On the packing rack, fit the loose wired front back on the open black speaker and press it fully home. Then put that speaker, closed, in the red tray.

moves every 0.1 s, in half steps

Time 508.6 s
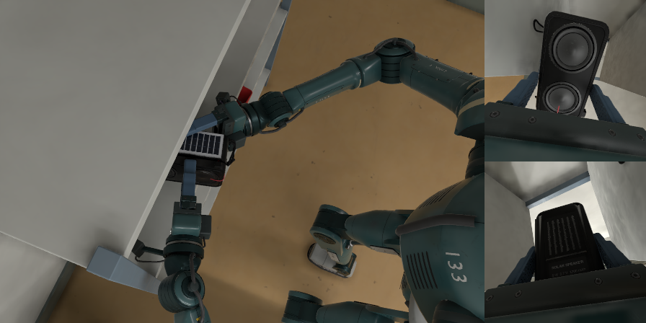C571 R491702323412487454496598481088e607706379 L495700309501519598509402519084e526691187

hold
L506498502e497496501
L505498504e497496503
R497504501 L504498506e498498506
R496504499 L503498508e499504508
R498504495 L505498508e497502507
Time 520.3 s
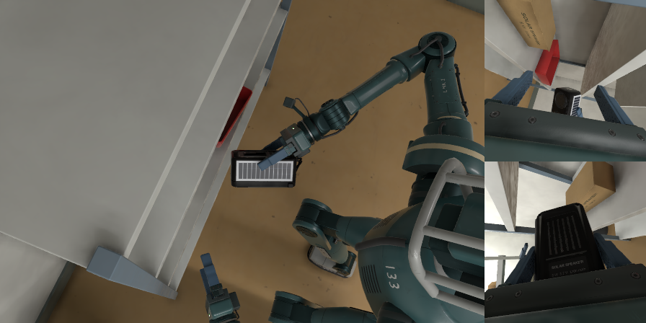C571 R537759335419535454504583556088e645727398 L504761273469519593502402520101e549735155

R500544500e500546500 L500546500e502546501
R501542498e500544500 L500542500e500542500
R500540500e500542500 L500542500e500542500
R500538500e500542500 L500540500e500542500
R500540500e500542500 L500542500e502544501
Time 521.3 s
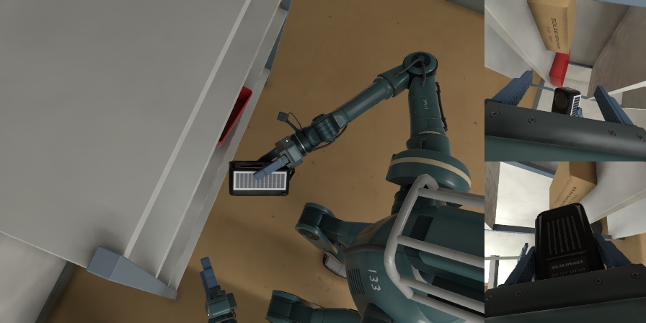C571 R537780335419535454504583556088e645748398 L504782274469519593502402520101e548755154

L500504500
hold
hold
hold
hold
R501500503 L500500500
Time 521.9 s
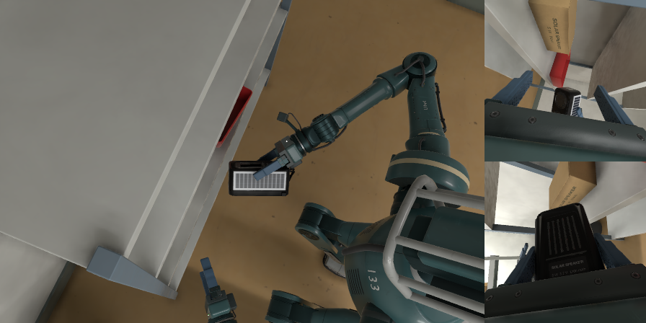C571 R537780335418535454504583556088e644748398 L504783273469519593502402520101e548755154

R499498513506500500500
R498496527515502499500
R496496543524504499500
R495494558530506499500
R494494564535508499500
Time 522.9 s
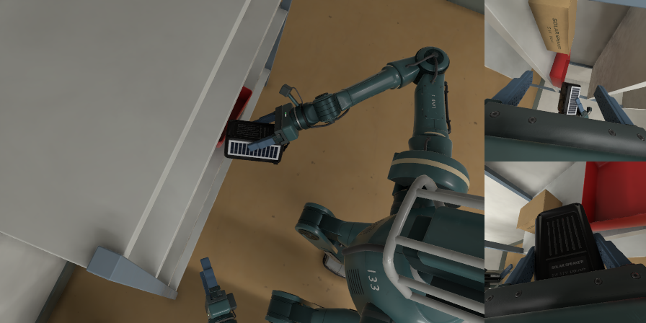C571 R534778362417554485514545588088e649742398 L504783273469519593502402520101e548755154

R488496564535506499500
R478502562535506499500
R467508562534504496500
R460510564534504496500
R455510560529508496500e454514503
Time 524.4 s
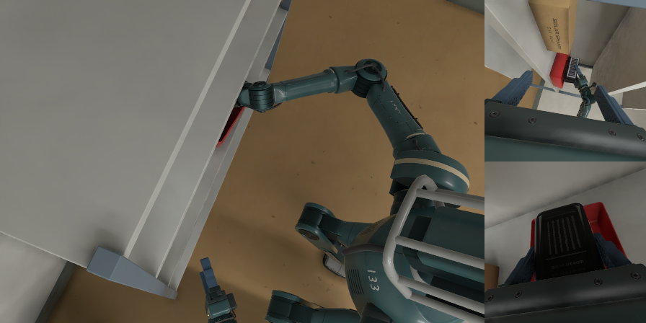C571 R498786399428558538548502588088e611754394 L504783273469519593502402520101e548755154

R492542503
R497542501
R498542499
R499534497e499506497
R500522500
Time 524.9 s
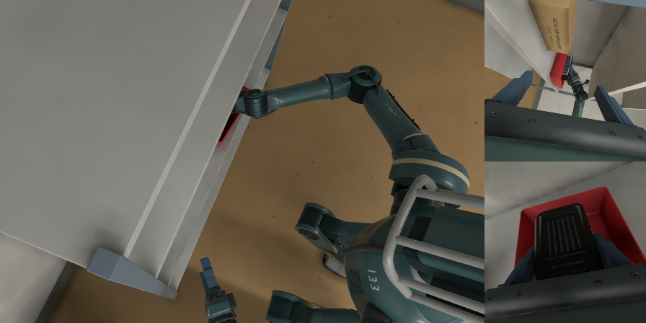C571 R497797400428558538548502588088e609758393 L504783274469519593502402520101e548755154

R500508500
hold
hold
R502498501
hold
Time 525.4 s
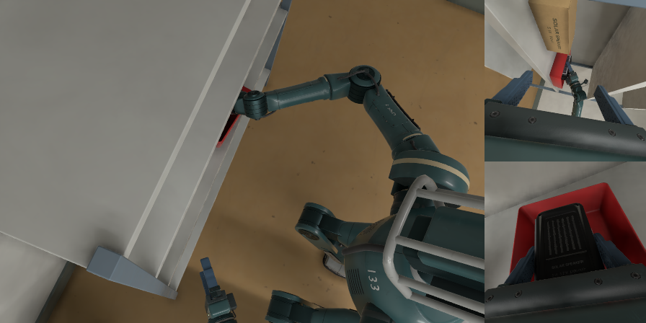C571 R497799400428558538548502588088e609758393 L504783274469519593502402520101e548755154

hold
hold
hold
R500500500
R500504500
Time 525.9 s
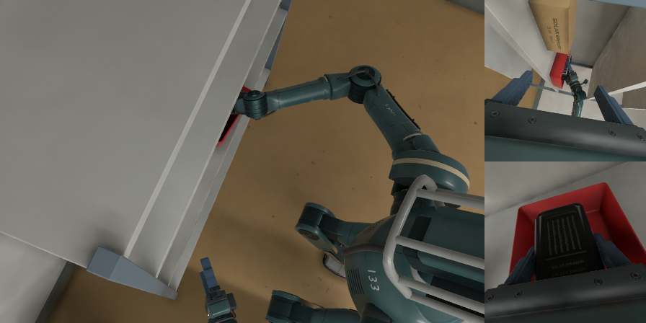C571 R497799400428558538548502588088e609758393 L504783274469519593502402520101e548755154

R500508500
R500508500
R500508500
R500508500
R500510500
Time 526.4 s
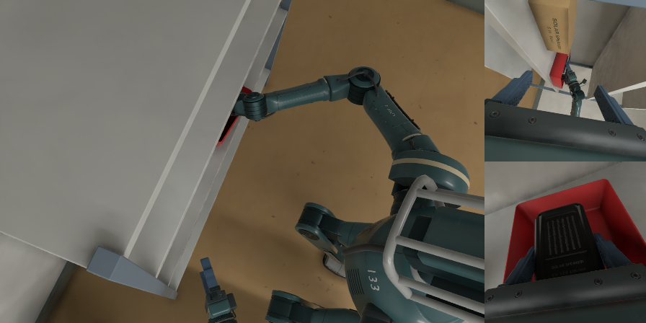C571 R497801400428557539548502588088e609760392 L504782273469519593502402520101e548755154

R500498500500500500500
hold
R500498500498500499500
hold
hold
hold
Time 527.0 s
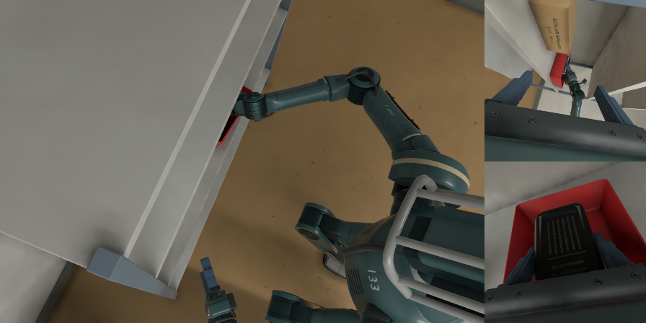C571 R497801400428557539548502588088e609760392 L504783274469519593502402520101e548755154

R500500500498500499516
hold
hold
hold
R502502501
hold
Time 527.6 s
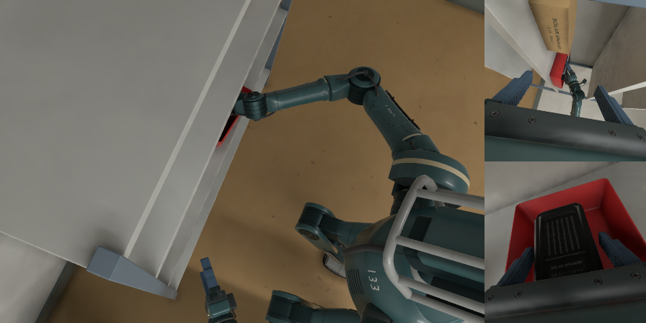C571 R497801400428558538548502588104e609760392 L504783273469519593502402520101e548755154

hold
R501498498
R503494497
R510480495
R518464492
R521454489
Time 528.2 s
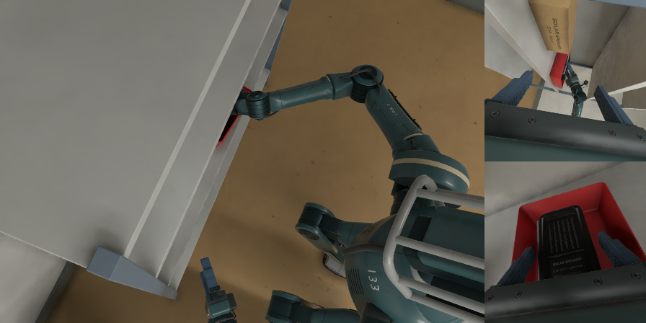C571 R500796399428558538548502588104e612758393 L504783273469519593502402520101e548755154

R525452486
R531456482500498500500
R541464477
R555478468501496498500
R569490460501494498500
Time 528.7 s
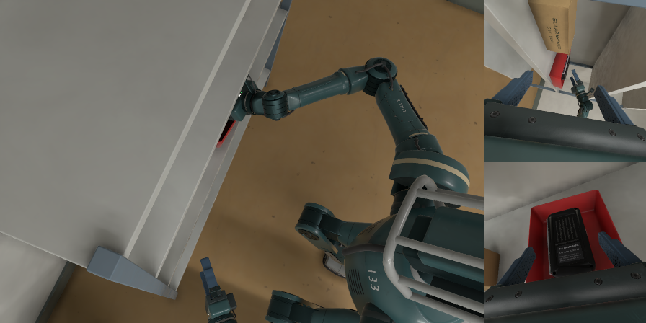C571 R508786394427558537547502588104e620754397 L504783274469519593502402520101e548755154

R575494456500494500500e560480512
R575496456
R575494456500494500500
R576496454500494500500
R562496462498496499500
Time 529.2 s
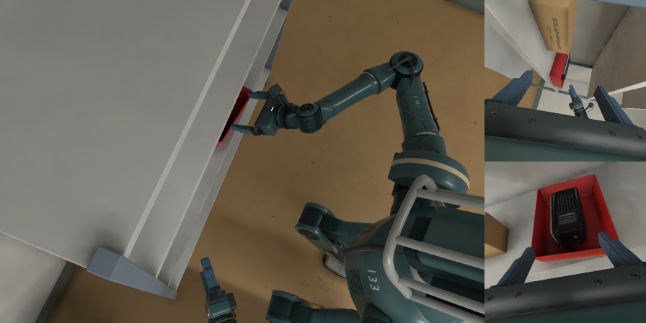C571 R530784380425557533542502591104e636749399 L504782274469519593502402520101e548755154

R545498472498496499500
R525500486
hold
hold
hold
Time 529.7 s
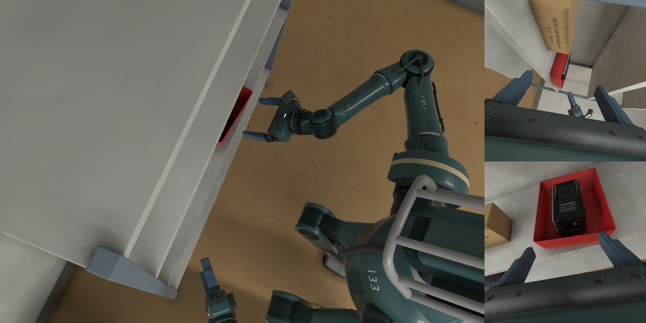C571 R537783377425558532540502592104e641747399 L504783274469519593502402520101e548755154

hold
hold
hold
hold
hold
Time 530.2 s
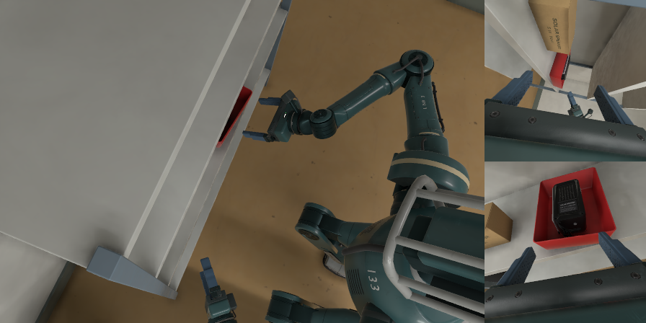C571 R537783377425558532540502592104e641747399 L504783273469519593502402520101e548755154

done
